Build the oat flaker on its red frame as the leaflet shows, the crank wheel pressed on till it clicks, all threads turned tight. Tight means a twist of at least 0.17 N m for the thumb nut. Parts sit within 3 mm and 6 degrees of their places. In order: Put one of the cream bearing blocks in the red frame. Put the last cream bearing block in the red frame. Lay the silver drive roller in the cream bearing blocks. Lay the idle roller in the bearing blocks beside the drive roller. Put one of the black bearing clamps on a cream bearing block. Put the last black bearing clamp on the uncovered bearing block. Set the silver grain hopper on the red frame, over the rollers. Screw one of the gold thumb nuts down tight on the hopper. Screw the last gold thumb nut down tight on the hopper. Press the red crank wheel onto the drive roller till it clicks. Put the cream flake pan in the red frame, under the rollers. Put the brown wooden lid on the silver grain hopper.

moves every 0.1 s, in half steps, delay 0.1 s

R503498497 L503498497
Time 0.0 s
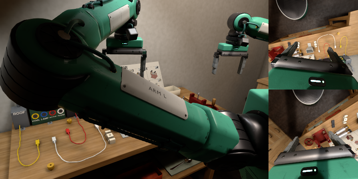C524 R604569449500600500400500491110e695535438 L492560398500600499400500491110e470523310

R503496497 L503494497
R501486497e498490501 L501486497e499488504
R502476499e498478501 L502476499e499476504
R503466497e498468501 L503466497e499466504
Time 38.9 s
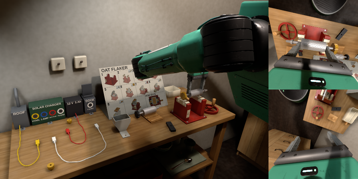C524 R644570523500600500415500553100e727514480 L589612493500600500412500452089e512562441

hold
hold
hold
hold
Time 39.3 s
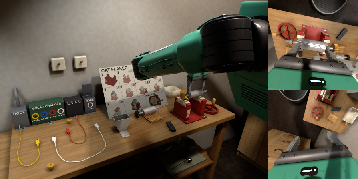C524 R644570523500600500415500553100e728515480 L589613493500600500412500453089e512562441

hold
hold
hold
L497496497
hold
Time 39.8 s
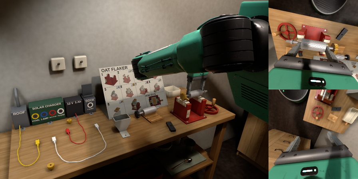C524 R644570523500600500415500553100e727515480 L589613493500600500412500453089e512562441

hold
hold
L499504496
L499514496500498500500
L499518496
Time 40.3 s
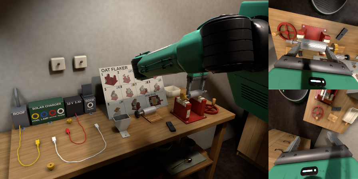C524 R644570523500600500415500553100e727515480 L589614493500600500412500453089e512562441

L499516496
L499514496
L499514496
L499514496
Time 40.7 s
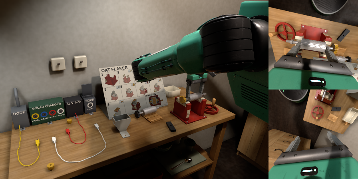C524 R644570523500600500415500553100e727515480 L589618493500600500412500452089e512564440

L499512498
L499512498
L499512496
L499508496
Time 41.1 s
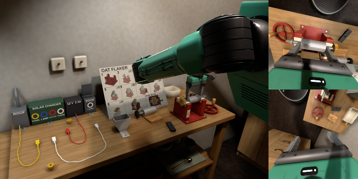C524 R644570523500600500415500553100e727515480 L589622493500600500412500452089e513566439

L497504497
hold
L499498496
hold
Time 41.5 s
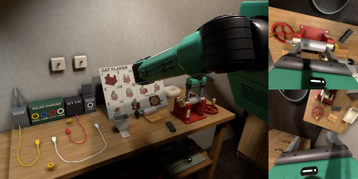C524 R644570523500600500415500553100e727515480 L589624493500600500412500452089e513567439

hold
L499500496500500500512
hold
hold
hold
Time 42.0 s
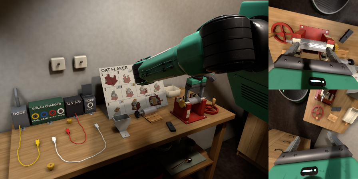C524 R644570523500600500415500553100e727515480 L589624493500600500412500452101e513567439

L497482499
L497452499e496474512
L482434498
L457440499
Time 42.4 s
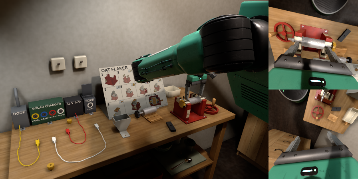C524 R644570523500600500415500553100e727515480 L588618493500600500412500453101e512565440

L423460498500498500507
L390484502500496500500
L373506501500496500500e423488451
L370522500500496500500e428492447
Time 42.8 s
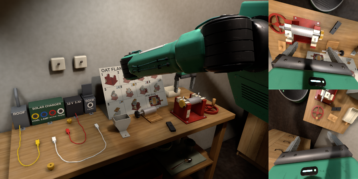C524 R644570523500600500415500553100e727515481 L566612494500600500413500451108e496559432

L373530501500496500500e438498446
L377540502e447502449
L384552502500496500500e457506452
L390568502
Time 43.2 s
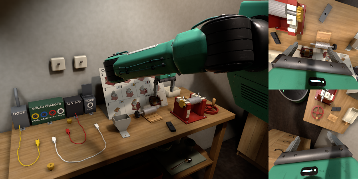C524 R644570523500600500415500553100e728514480 L542619495500600500414500449108e485559423

L413570500
L448558498501498502500
L478542497
L493522498
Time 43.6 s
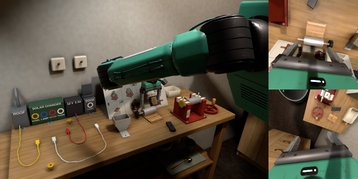C524 R644570523500600500415500553100e728515480 L526634495500600500415500447108e481563415

L499510498500500500500
hold
hold
L499498498
hold
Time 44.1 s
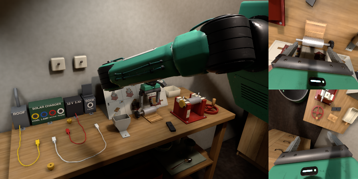C524 R644570523500600500415500553100e728515480 L526636495500600500415500447108e481564414

hold
hold
hold
L502498499
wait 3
L499516498
